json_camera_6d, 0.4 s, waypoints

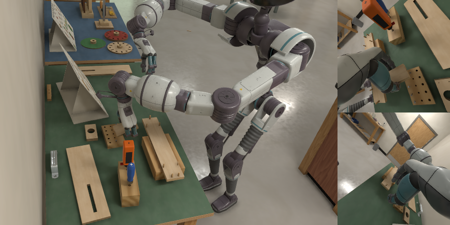R -116 -222 1659, -12 93 35, 54 35 -77, 46, tips 22 25 153, 29 91 154, 6 92 154. L -207 68 1474, -18 41 90, -49 -83 27, 50, tips 22 -22 153, 30 -91 155, 6 -93 154. Base. Camera 1888, 13 -79 -60
{"right": {"position": [-0.116, -0.222, 1.659], "rotation": [0.836, -0.098, 0.540, 0.537, 0.353, -0.766], "gripper": 0.046, "thumb": [0.022, 0.025, 0.153], "index": [0.029, 0.091, 0.154], "middle": [0.006, 0.092, 0.154]}, "left": {"position": [-0.207, 0.068, 1.474], "rotation": [-0.853, 0.387, -0.351, -0.489, -0.828, 0.274], "gripper": 0.050, "thumb": [0.022, -0.022, 0.153], "index": [0.030, -0.091, 0.155], "middle": [0.006, -0.093, 0.154]}, "base": [0.000, 0.000, 0.000]}

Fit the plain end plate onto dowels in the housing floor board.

{"right": {"position": [-0.139, -0.204, 1.597], "rotation": [0.872, 0.225, 0.435, 0.268, 0.525, -0.808], "gripper": 0.044, "thumb": [0.021, 0.025, 0.153], "index": [0.029, 0.090, 0.155], "middle": [0.006, 0.090, 0.154]}, "left": {"position": [-0.180, -0.014, 1.537], "rotation": [-0.764, 0.628, -0.149, -0.623, -0.778, -0.085], "gripper": 0.035, "thumb": [0.023, -0.046, 0.149], "index": [0.030, -0.076, 0.152], "middle": [0.006, -0.084, 0.152]}, "base": [0.000, 0.000, 0.000]}
